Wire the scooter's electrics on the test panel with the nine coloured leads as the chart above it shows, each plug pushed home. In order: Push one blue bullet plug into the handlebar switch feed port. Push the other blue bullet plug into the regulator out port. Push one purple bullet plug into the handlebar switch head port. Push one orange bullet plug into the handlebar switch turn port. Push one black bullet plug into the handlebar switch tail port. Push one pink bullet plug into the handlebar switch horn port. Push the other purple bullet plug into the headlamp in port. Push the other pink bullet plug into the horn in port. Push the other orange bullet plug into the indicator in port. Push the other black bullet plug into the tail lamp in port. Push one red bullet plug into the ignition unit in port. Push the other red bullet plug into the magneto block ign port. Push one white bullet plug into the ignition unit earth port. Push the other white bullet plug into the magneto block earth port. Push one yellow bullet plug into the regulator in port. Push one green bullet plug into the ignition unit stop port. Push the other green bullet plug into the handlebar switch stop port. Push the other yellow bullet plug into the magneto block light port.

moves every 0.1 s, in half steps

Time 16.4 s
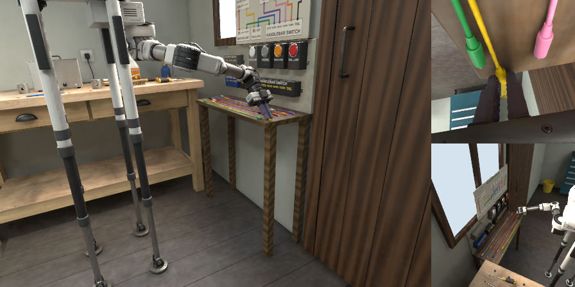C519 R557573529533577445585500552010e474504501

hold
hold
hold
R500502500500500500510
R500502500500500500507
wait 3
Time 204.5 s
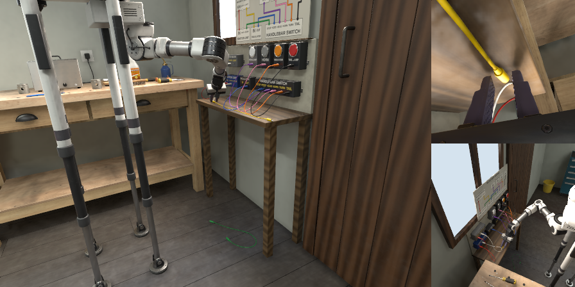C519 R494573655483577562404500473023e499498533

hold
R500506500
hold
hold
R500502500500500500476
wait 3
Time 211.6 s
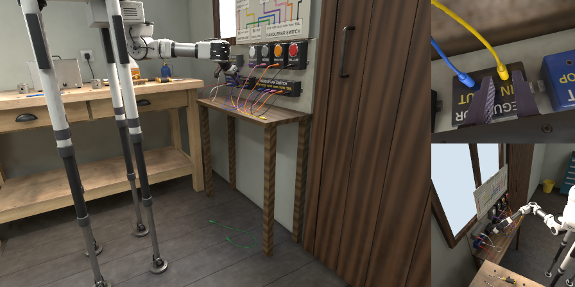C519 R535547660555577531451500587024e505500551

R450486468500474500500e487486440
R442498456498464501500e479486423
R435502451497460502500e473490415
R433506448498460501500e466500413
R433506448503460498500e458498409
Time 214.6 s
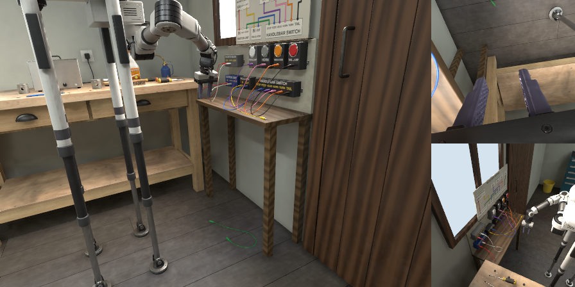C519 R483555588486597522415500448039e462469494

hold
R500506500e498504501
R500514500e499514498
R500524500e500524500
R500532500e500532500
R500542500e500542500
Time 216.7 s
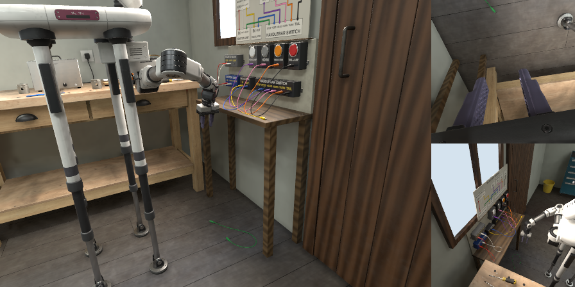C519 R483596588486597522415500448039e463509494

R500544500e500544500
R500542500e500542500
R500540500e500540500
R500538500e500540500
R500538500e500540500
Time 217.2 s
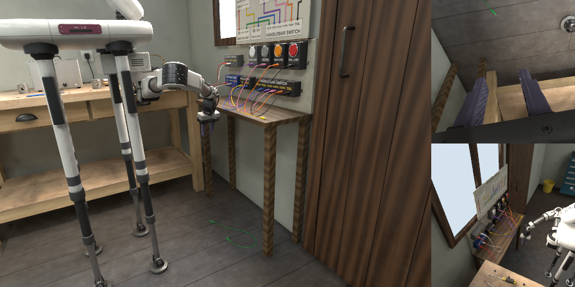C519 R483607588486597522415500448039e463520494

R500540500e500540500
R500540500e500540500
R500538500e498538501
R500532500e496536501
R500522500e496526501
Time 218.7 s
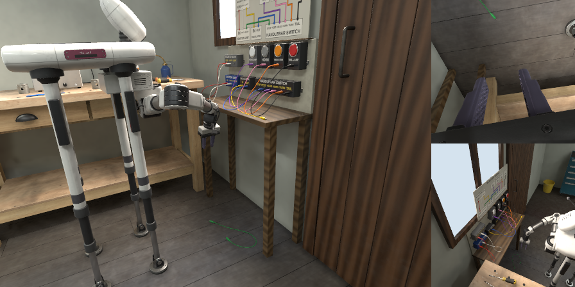C519 R483626588486597522415500448039e462538494

R500556500e503550500
R500550500e500548500
R500548500e500548500
R500546500e500548500
R500546500e500548500
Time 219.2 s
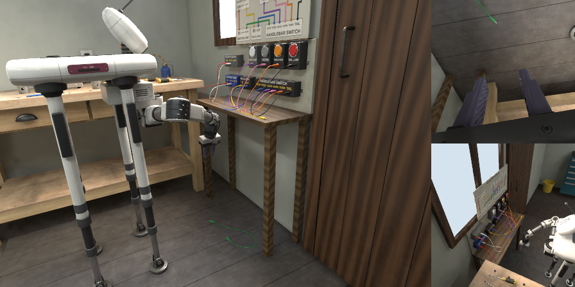C519 R483639588486597522415500448039e463551494

R500546500e500546500
R500546500e500546500
R500546500e500546500
R500546500e500546500
R500544500e500544500
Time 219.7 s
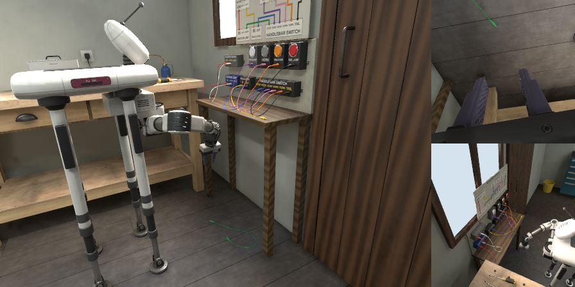C519 R483651588486597522415500448039e463563494

R500542500e500542500
R500542500e500542500
R500542500e500542500
R500540500e500542500
R500540500e500540500
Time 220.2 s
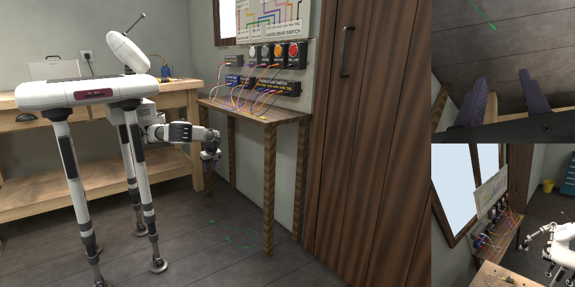C519 R483661588486597522415500448039e463574494

R500540500e500540500
R500536500e498538501
R500526500e496532501
R500514500
hold
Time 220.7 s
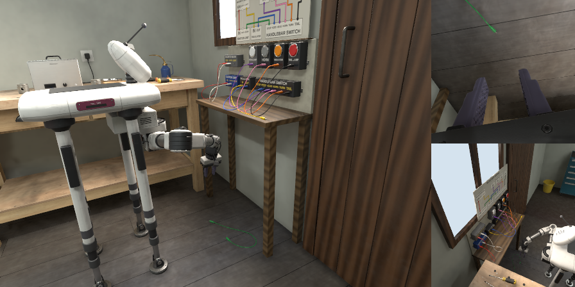C519 R483668588486597522415500448039e462582494

hold
hold
hold
R502504499
R507520490503500500500
R514538479505500504500
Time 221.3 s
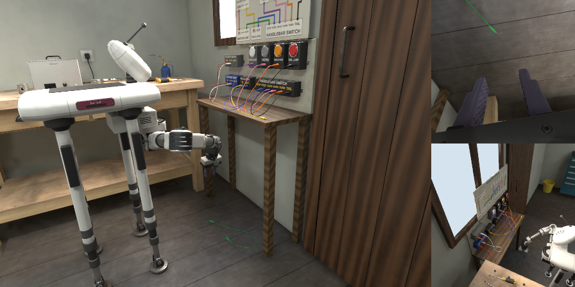C519 R484669587486596522415500448039e462583494

R520560467508500504500
R524574462509498506500e480560477
R527582457512498506500e479562479
R529584455512500506500
R529584453512500506500
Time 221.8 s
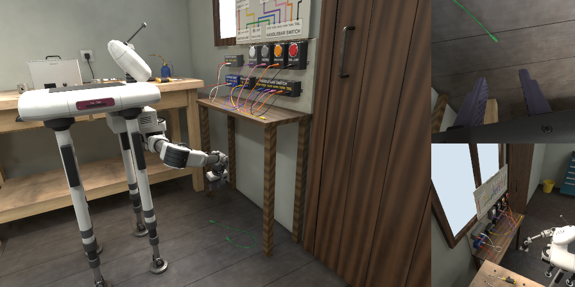C519 R490687577481593531415500447039e457598488

R528586454510500507500
R529584455510500507500
R529584455510500507500e493562500
R528580458509500506500
R526572468508500504500
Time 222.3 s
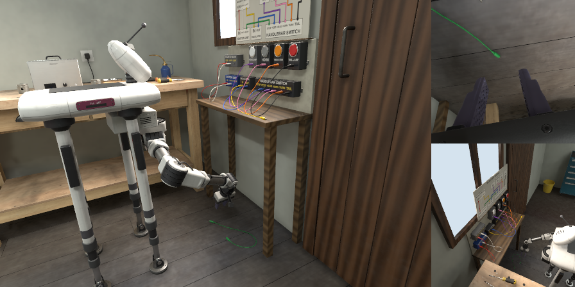C519 R497709566475588540415500447039e453615487

R517546482507500502500e489556506
Re481546502
R500502497500500500490e477540500
R505514494500500500500e482540503
R515538486504500502500
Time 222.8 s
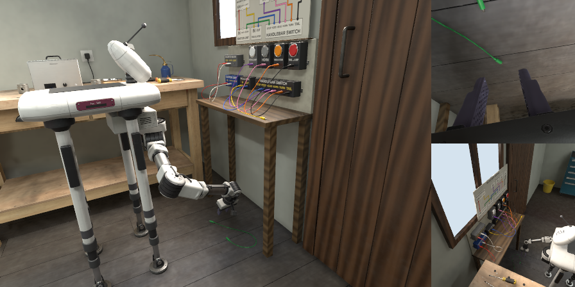C519 R499715563473586543416500446039e449628488

R522554483505500504500e513534517
R524562482506500505500e529524521
R525562483506500505500e537514522
R525562483508500504500e539516525
R523560485508500504500e541514527
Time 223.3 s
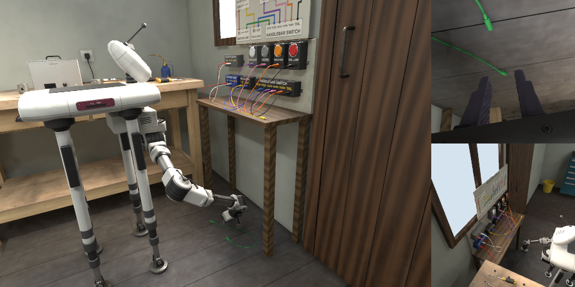C519 R506730559469582548416500446029e456634494

R523562485505500504500e544514532
R523562485505500504500e548514536
R523562485505500504500e549518541
R522556486505500504500e544520542
R519544488505500504500e535520539
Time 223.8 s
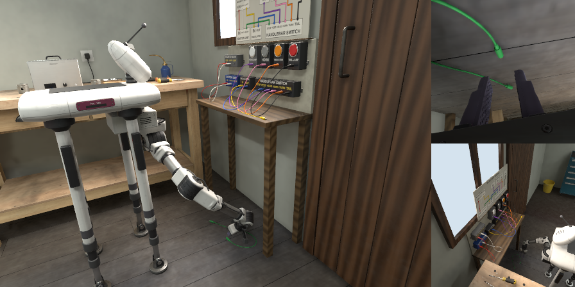C519 R511746555466578553416500446029e468639503

R511526492e522512526
R505514496e508504511
hold
hold
R500500503
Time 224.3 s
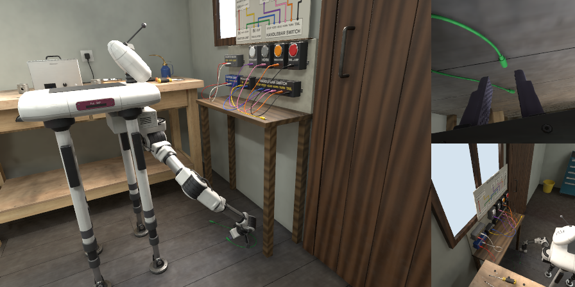C519 R513749554466577554416500446029e471641507

R494508509e506498505
R491516517e510502510
R489522521500498500500e513504513
R488522524503498500500e511508514
R488522524e512506516
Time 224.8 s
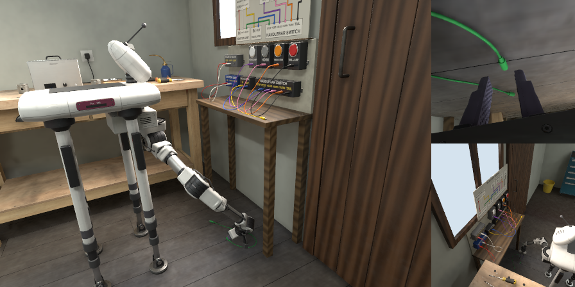C519 R511753559465576555416501445029e473642509

R488522524500498500500
R487520522
R487518520500498500500e508508511
R493510513
hold
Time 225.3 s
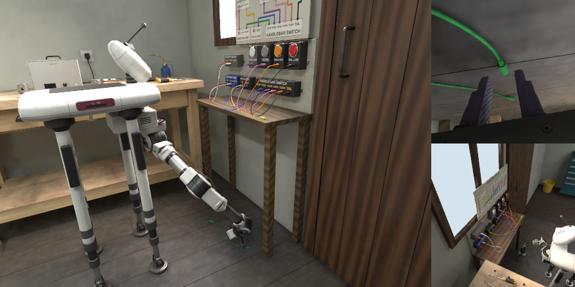C519 R508757563464576554417500444029e475643512

hold
hold
R495512506e507502510
R491524512499500498500e508508514
R488528514e508510517
R490524513497500500500e505508514
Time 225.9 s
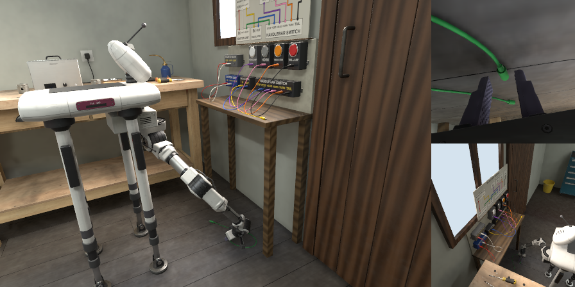C519 R507761565465576554417501444029e476644514

R493516508e504504509
hold
hold
hold
hold
Re508492504
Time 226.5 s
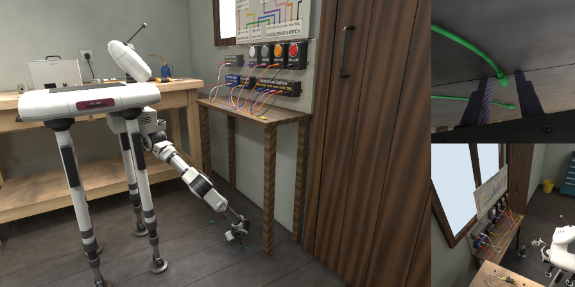C519 R506763566465577553417500444029e477645516

Re516486508
Re518484511
R500504500
R501508502500502500500
R498512501
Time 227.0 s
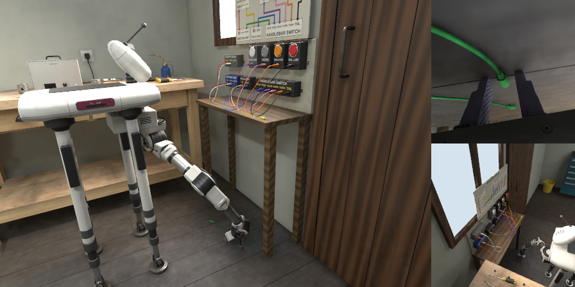C519 R506763566465577553417500445030e480643518

R500500500500500500500
R498500501
hold
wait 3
R500500500500500500470
hold
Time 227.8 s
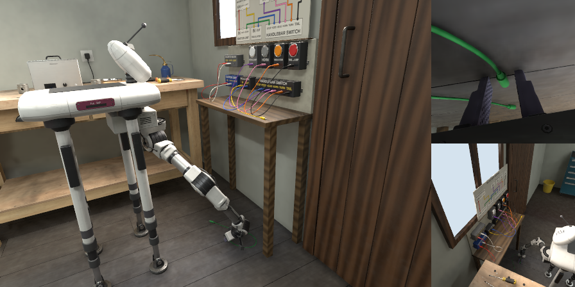C519 R506763566465577553417500445029e480643517

hold
hold
hold
hold
hold
hold
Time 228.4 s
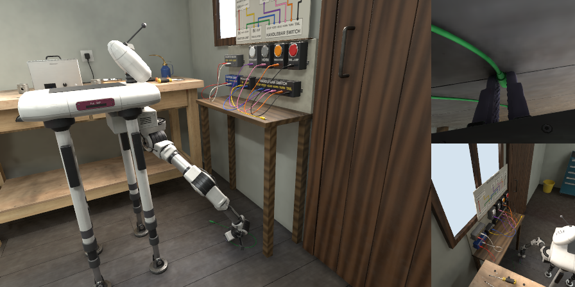C519 R506763566465577553417500445010e480643517

R498478501498502497500
R498456501495502496500e492456463
R500436500492502493500e488444451
R498432501492502493500e484446452
R500428500491502494500e480446455
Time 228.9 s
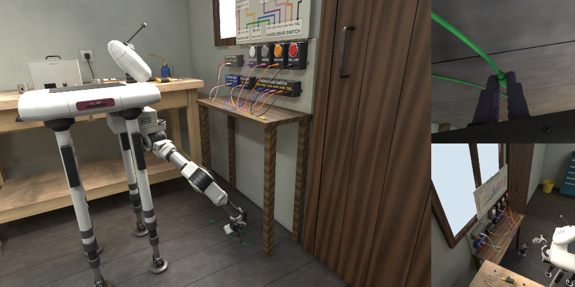C519 R505753567469581550416501446010e477633509

R498428501492500496500e480452460
R497430502492500496500e477454463
R495430504492502493500e475456464
R493426508492502493500e471458465
R487422513492500496500e470458467
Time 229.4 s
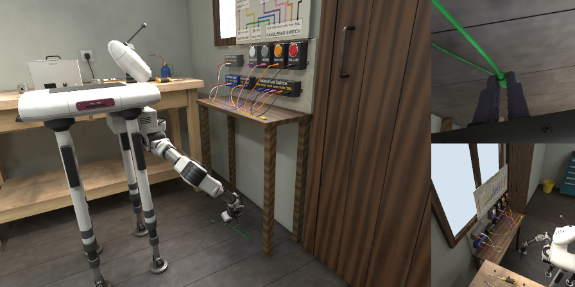C519 R504734567474586544415501447010e471621499

R482418516492500496500e482444476
R479416521492500496500e499422488
R475414524492500496500
R472412526492500496500
R472414526494500495500e501412504
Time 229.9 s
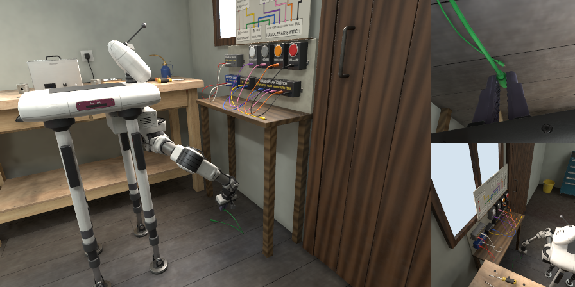C519 R499713573478590537415501447010e470602496

R473414528494500495500
R472414526493500498500
R472414526493502498500e484434505
R472412526492502496500e475450497
R472414526492500496500e469470489
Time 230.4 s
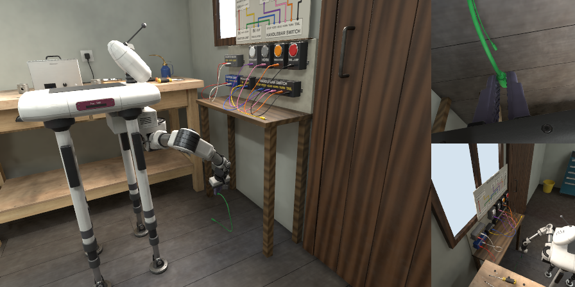C519 R492691579482594530415501448010e467583497

R472412526494500495500e468482484
R474416525495500496500e471486485
R474416525493500498500e478492487
R475422524493500498500e485488497
R480436520495500496500e489496496
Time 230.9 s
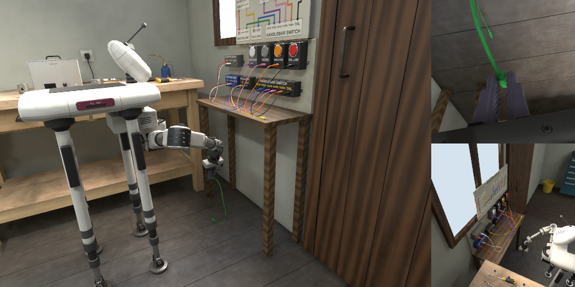C519 R485669586486596524415501448010e460578494

R485454514496500498500e494512492
R493476508e498518491
hold
hold
hold
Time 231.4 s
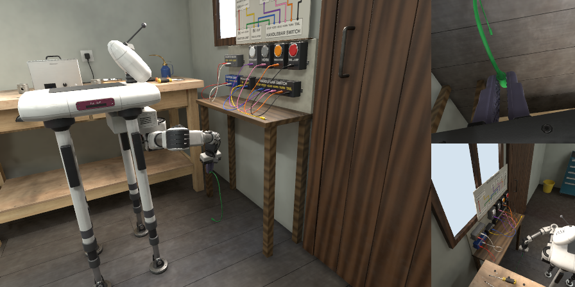C519 R483663587487597522415500448010e460580493

hold
hold
hold
hold
R500496500
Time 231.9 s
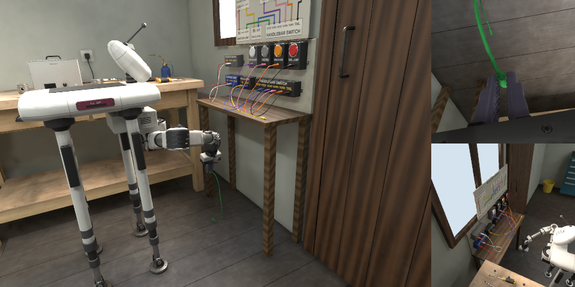C519 R483663587487597522415500448010e460580493

R498490501e499490498
R500482500e500482500
R500476500e500474500
R500470500e500468500
R500464500e499464498
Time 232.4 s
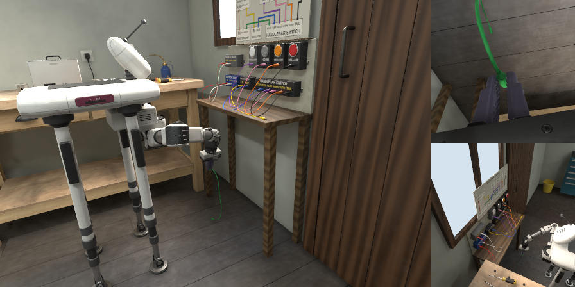C519 R483659587487597522415500448010e459575493

R500456500e499460498
R500450500e496456498
R500452500e496456498
R500458500e499460498
R500462500e500462500
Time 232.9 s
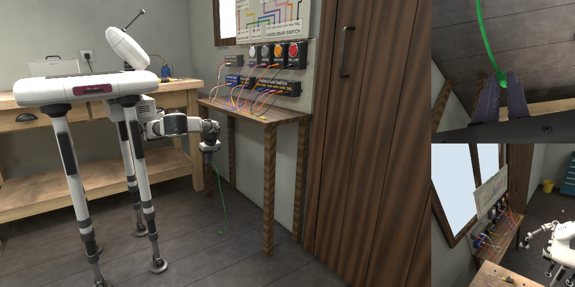C519 R483646587487597522415501448010e459564493

R500464500e500464500
R500466500e499466498
R500466500e499466498
R500468500e500466500
R500470500e502468499
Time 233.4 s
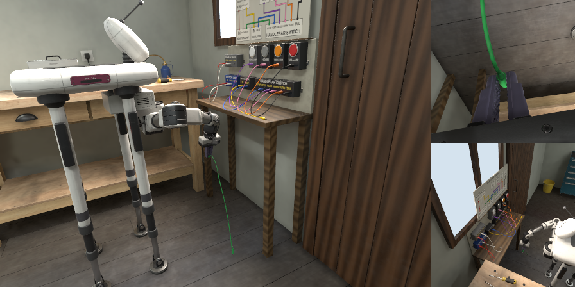C519 R483637587487597522415500448010e459555493

R500464500e502464499
R500460500e499458498
R500462500e500460500
R500464500e499462498
R500462500e499462498
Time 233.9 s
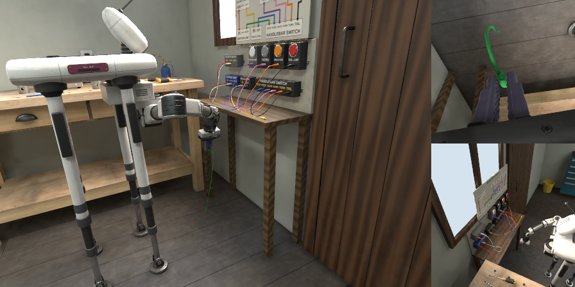C519 R483628587487597522415500448010e459546493

R500462500e499462498
R500462500e499462498
R500464500e499464498
R500464500e499466498
R500466500e499466498
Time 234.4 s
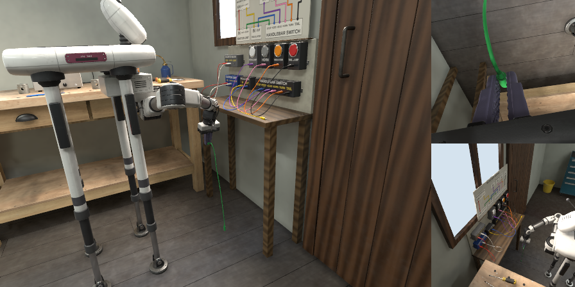C519 R483619587487597522415500448010e459537493

R500470500e502468499
R500466500e502464499
R500460500e500460500
R500462500e500460500
R500462500e499462498
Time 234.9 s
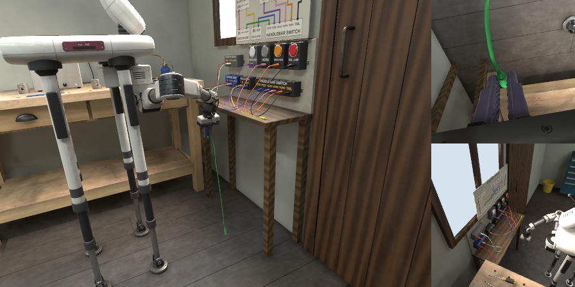C519 R483609587487597522415500448010e459527493

R500464500e500462500
R500460500e499462498
R500460500e499462498
R500462500e499462498
R500466500e500464500
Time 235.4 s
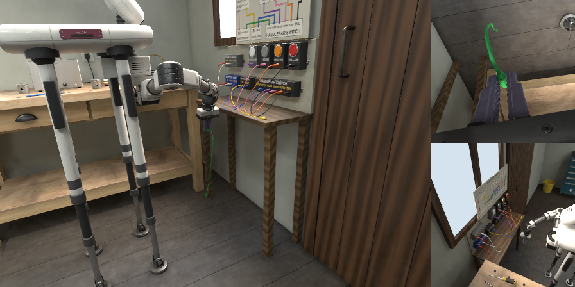C519 R483600587487597523415500448010e459518493

R500468500e502466499
R500462500e500462500
R500462500e500462500
R500462500e499462498
R500460500e499462498
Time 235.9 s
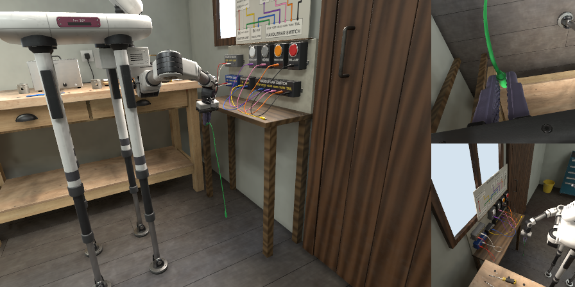C519 R483591587487597522415500448010e459508493

R500460500e499460498
R500464500e500462500
R500466500e500464500
R500466500e500466500
R500464500e499464498
